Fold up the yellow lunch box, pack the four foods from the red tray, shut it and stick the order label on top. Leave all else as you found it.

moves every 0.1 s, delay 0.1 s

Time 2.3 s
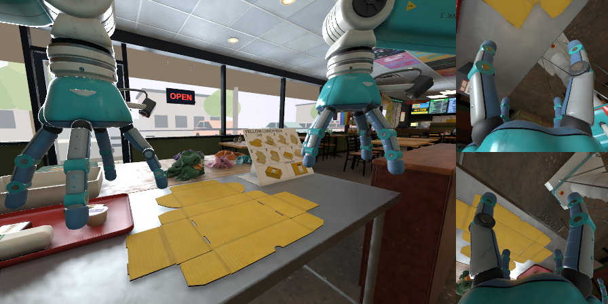C508 R552514323500600500409500459126t500427623i572500623m500572623r428500623e622471308 L466520302500600500591500541126t500573623i573500623m500427623r427500623e406471259 E476508

Re503488498 Le500491499
Re501489499 Le500492499
R500498499e501490499 L500498499e501492499
Re501492500 Le500492500
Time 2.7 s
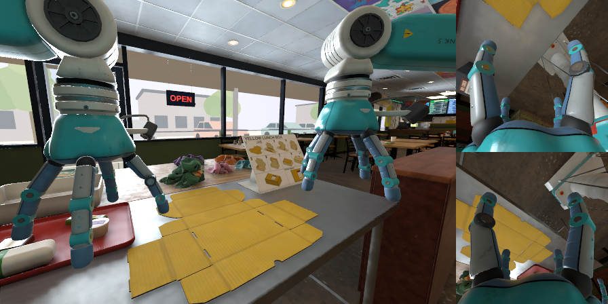C508 R552523323500600500409500459126t500427623i572500623m500572623r428500623e622475308 L466529302500600500591500541126t500573623i573500623m500427623r427500623e406476259 E476508

Re501494500 Le500495500
Re501495500 Le500497500
Re501495499 Le501497500
R500497499 L501497499
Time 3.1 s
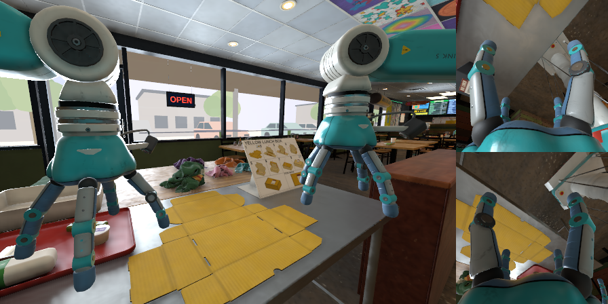C508 R552527323500600500409500459126t500427623i572500623m500572623r428500623e622477308 L465534302500600500591500541126t500573623i573500623m500427623r427500623e407478259 E476508

hold
R500498499 L500498499
hold
hold
E501501
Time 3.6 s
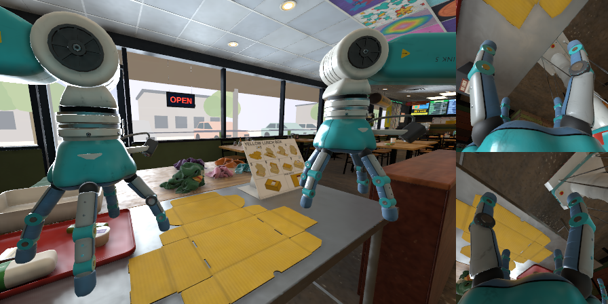C508 R552528323500600500409500459126t500427623i572500623m500572623r428500623e622477308 L466534302500600500591500541126t500573623i573500623m500427623r427500623e406479259 E476508

E510514
E530542
E553575
E570600
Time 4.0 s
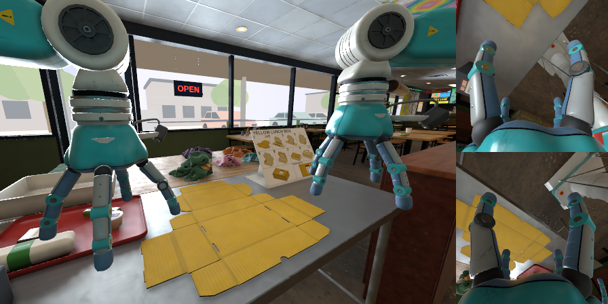C520 R565523316500600500404500472126t500427623i572500623m500572623r428500623e632473291 L476529307500600500596500528126t500573623i573500623m500427623r427500623e412474272 E484520

E575606
E565592
E543560
hold
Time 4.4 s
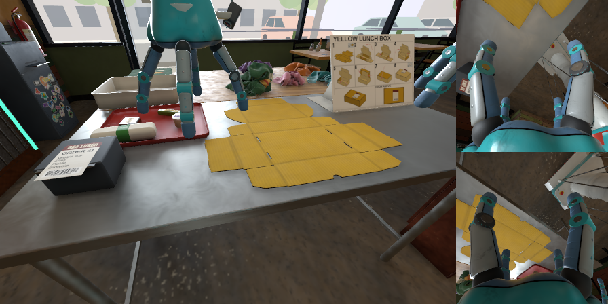C541 R586515300500600500400500498126t500427623i572500623m500572623r428500623e645464258 L498521314500600500600500502126t500573623i573500623m500427623r427500623e427466297 E499541

hold
hold
hold
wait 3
B500500496
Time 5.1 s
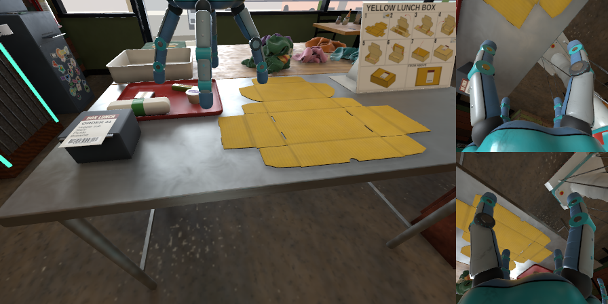C542 R587514298500600500400500500126t500427623i572500623m500572623r428500623e645464256 L499521314500600500600500500126t500573623i573500623m500427623r427500623e428465299 E500542

B500500488
B500500477
R501498498 L501498498 B500499467
R501499498 B500498458
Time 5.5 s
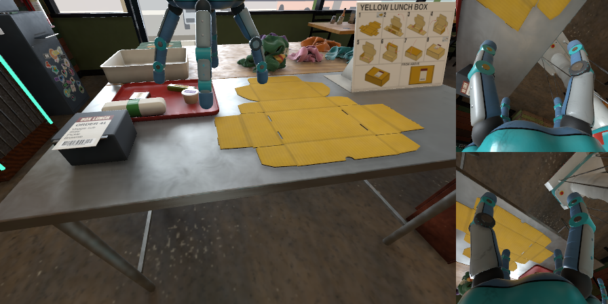C542 R587514298500600500400500500126t500427623i572500623m500572623r428500623e646464253 L500521314500600500600500500126t500573623i573500623m500427623r427500623e429465300 E500542

R501499499 L501499500 B500497451
B500496444
B500494438
B500492434
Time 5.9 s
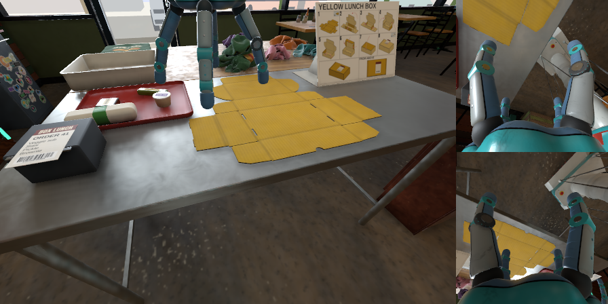C542 R587514298500600500400500500126t500427623i572500623m500572623r428500623e646464252 L500521314500600500600500500126t500573623i573500623m500427623r427500623e430465301 E500542

L501499499 B500490429
B501487425
R501499499 B502485422
B503482421
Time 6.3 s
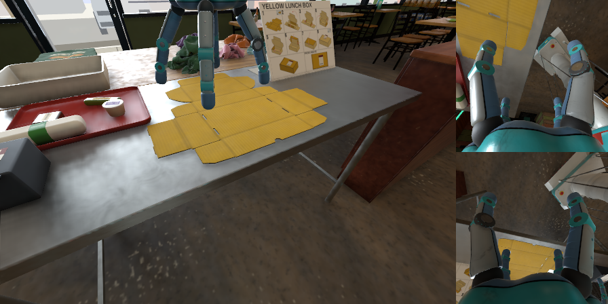C542 R587514298500600500400500500126t500427623i572500623m500572623r428500623e645464255 L500521314500600500600500500126t500573623i573500623m500427623r427500623e429465299 E500542

B504479424
B504476431
B503474436
B503472437
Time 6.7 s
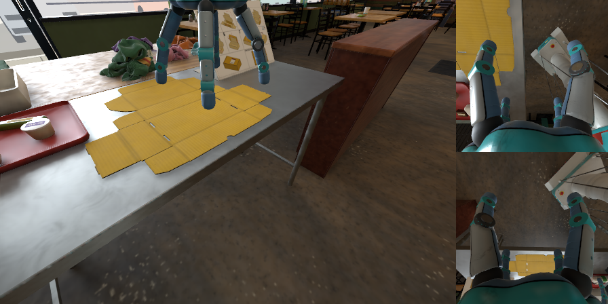C542 R587514298500600500400500500126t500427623i572500623m500572623r428500623e646464251 L500521314500600500600500500126t500573623i573500623m500427623r427500623e431465301 E500542

B502469439
B502467450
R499499501 B502465454
B501463461
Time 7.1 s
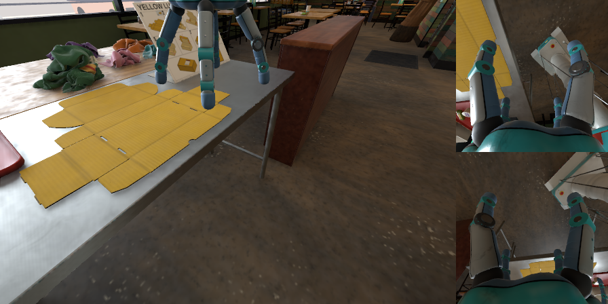C542 R587514298500600500400500500126t500427623i572500623m500572623r428500623e646464252 L500521314500600500600500500126t500573623i573500623m500427623r427500623e431465301 E500542

B501460477
B500459478
B500458488
B499457497
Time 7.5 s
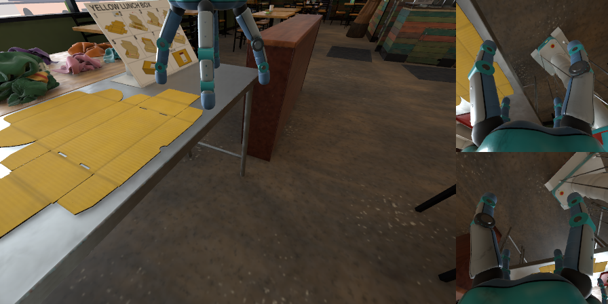C542 R587514298500600500400500500126t500427623i572500623m500572623r428500623e645464255 L500521314500600500600500500126t500573623i573500623m500427623r427500623e429465299 E500542

R499498499 L499498499 B500456501
B507456502
B520456509
R500501504 B532456517
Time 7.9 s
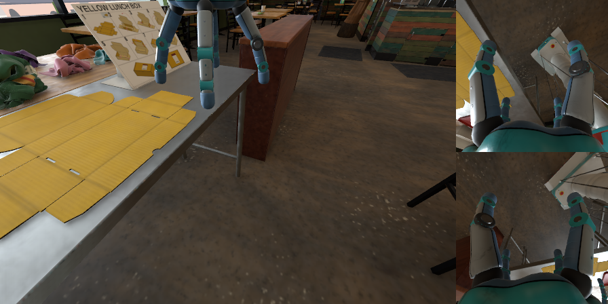C542 R587514298500600501400500500126t500427623i572500623m500572623r428500623e645464257 L500520314500600500600500500126t500573623i573500623m500427623r427500623e428465301 E500542

B542458520
B551459521
L500499499 B556460521
B559461522
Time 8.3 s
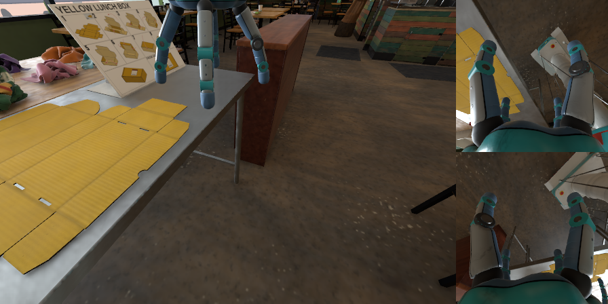C542 R587514298500600500400500500126t500427623i572500623m500572623r428500623e645464259 L500521314500600500600500500126t500573623i573500623m500427623r427500623e428465302 E500542

L499499500 B559462522
B557463522
B550463522
B541464522
